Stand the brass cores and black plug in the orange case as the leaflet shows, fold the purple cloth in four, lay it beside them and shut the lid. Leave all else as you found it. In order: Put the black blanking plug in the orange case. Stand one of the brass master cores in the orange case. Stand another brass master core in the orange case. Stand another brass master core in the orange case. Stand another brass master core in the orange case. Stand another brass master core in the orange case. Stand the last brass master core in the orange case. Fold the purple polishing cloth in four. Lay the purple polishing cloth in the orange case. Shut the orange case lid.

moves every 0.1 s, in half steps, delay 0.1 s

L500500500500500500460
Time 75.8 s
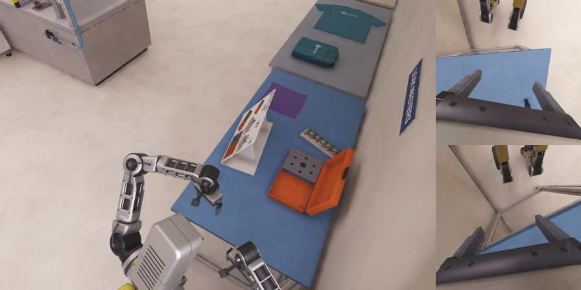C552 R537774315500600500432500573110e570730252 L505758377500600500432500573110e436716396

R498492501502498499500 L502504511498492501460
R497482502504496495500 L503510527494480506460
R493468504506492494500 L506518544489464509477
R490458507509488492500 L509524559487452509500
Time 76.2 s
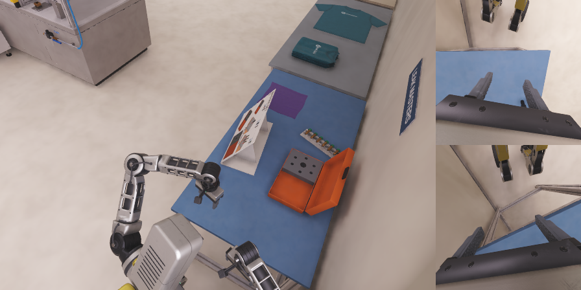C552 R536768316503600504429500570110e569729252 L506761385496600494418500558052e437718397

R488452508511488491500 L510526568484446508500
R487450506511488491500 L509526571482444509500e511522512
R488452508511488491500 L509526571483444507500e511522512
R490452507511488491500 L511526570482446505500e507526514
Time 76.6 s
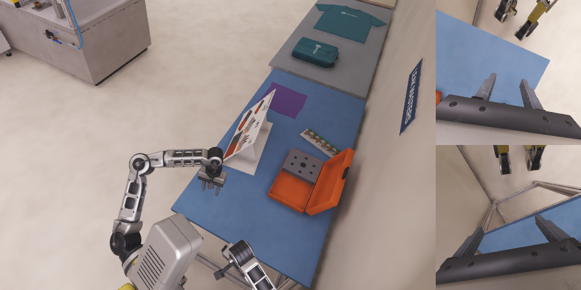C552 R533757318510599513422500563110e566724253 L508767400496597478402500519052e440724400

R490450507511488491500 L509528571481446501500e507528517
R490452507512488492500 L511528570481446501500
R487452506512488492500e485480496 L511526570482444498500
R490450507512488492500e485478496 L511526570482444495500
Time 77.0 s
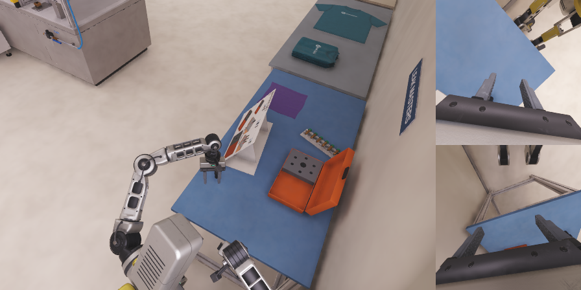C552 R531746319515596522417500556110e563719252 L510773416509593464403500476052e441730404

R488450508512488492500e486482497 L508526569483446492500
R488452508512488492500e487484499 L511526570483446492500
R490452507512488492500 L511526570483444490500
R490452507513488494500 L511526570485444488500
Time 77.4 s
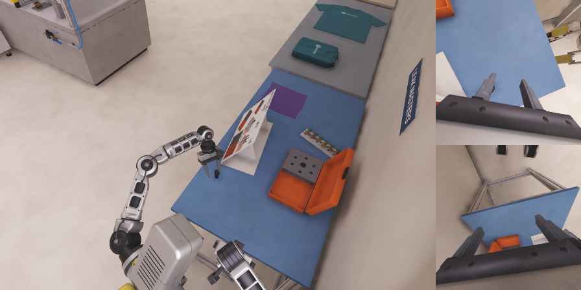C552 R529737320518593531413500548110e560716252 L512778429528587460418500442052e440738407

R490456507511490495500 L508524562488452489500
R493466504509492496500 L508518548492462491500
R495480503505494497500 L506510530496476493500
R498492501502498499500
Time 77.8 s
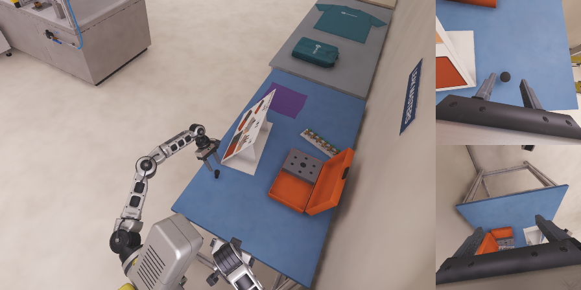C552 R527729322518590539409500542110e559714252 L514782441546582465439500421052e438742409

hold
L500500500
hold
hold
L502514496
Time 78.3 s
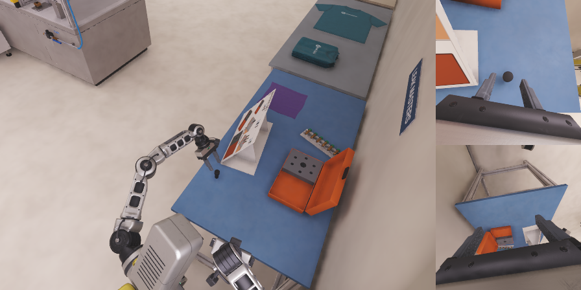C552 R527729321518590539410500543110e559714252 L514782441546582465439500421052e438742409

L506536491
L508544490
L507536493
L507526496
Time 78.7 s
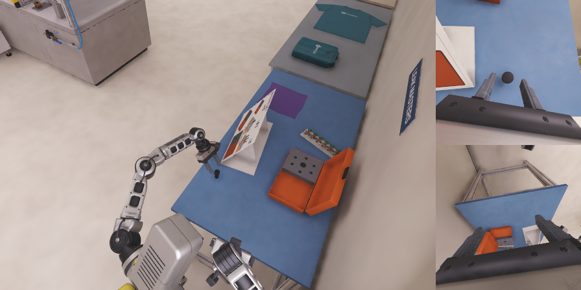C552 R527729321518590539410500543110e559714252 L515790439545582465439500421052e437745410

L505520497
L503514498
L502508499499500498460
L502504499499500498460
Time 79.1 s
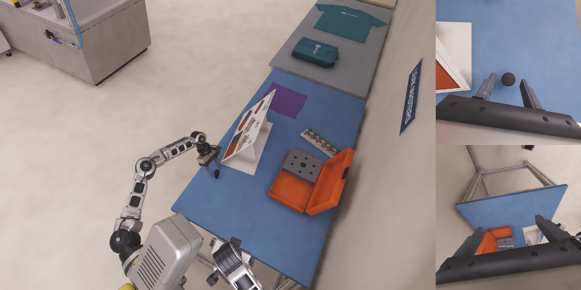C552 R527729321518590539410500543110e559714252 L516793438545582465439500421052e437747410

L500502500500500500460
L500500500
L500500500500500500460
L500500500500500500473
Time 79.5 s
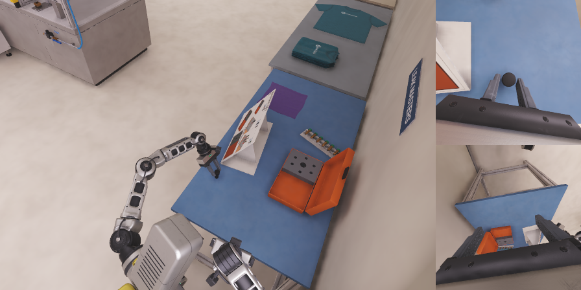C552 R527729321518590539410500543110e559714252 L516793438546582465439500421027e437747410

hold
L500486500
L500466500e503478493
L493446490499496498500
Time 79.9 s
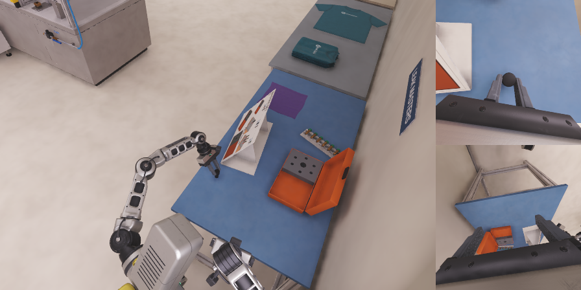C552 R527729322518590539410500543110e559714252 L516790438546581464439500421026e437745410

L480430477498492497500
L463434462496486493500
L449452445492482488500
L441466434491478487500
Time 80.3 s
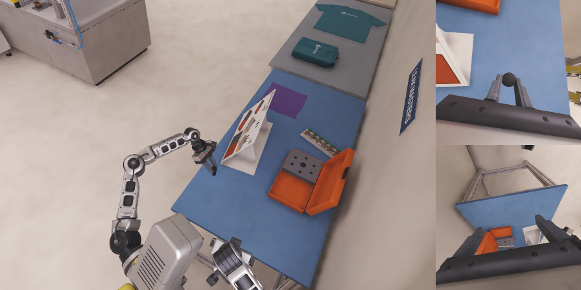C552 R527729321518590539410500543110e559714252 L509777430554578467447501415026e419740409

L434466426490476485500
L435466428493478486500
L448472441494482487500
L466482460494488492500
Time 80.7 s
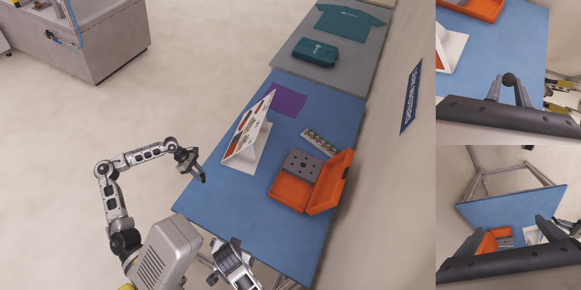C552 R527729321518590539410500543110e559714252 L496770415567570474463501407026e394747403

L483492482
hold
hold
hold
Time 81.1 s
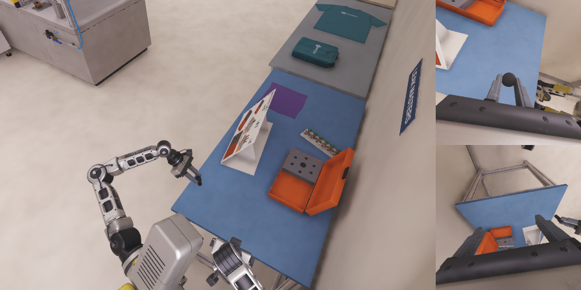C552 R527729321518590539410500543110e559714252 L494769413568568474464500407026e391749402

B500500501
B500500505
B499500510
B499500517
L500500500 B499500523
